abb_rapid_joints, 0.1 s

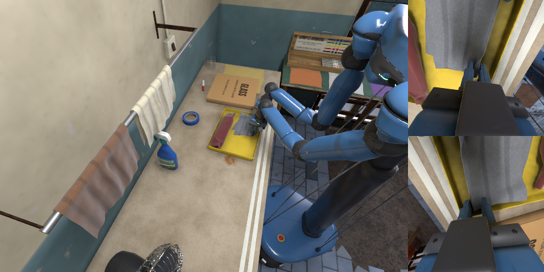R joints 29 -6 112 8 -100 -112, 390 -355 873, 15 7 -99, 99 -10 14, 26. L joints -55 27 69 -4 -88 -40, 406 -221 873, 13 -6 -99, -99 8 -14, 15. Torso joints 742. Base. Camera 461 717 1845, 18 -64 -75, -97 -26 -1
T_ROB_R: MoveAbsJ [29.2,-5.5,111.5,7.9,-100.5,-112.1], vmax, fine, tool0;
T_ROB_R: g_MoveTo 26.4;
T_ROB_L: MoveAbsJ [-55.0,26.8,68.9,-4.1,-88.5,-40.1], vmax, fine, tool0;
T_ROB_L: g_MoveTo 15.1;
Set_torso [741.8];
Set_base [0.0,0.0,0.0];

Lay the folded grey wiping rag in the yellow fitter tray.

T_ROB_R: MoveAbsJ [29.3,-5.8,112.6,7.9,-101.2,-112.0], vmax, fine, tool0;
T_ROB_R: g_MoveTo 29.2;
T_ROB_L: MoveAbsJ [-55.1,26.5,70.1,-4.1,-89.4,-40.0], vmax, fine, tool0;
T_ROB_L: g_MoveTo 25.9;
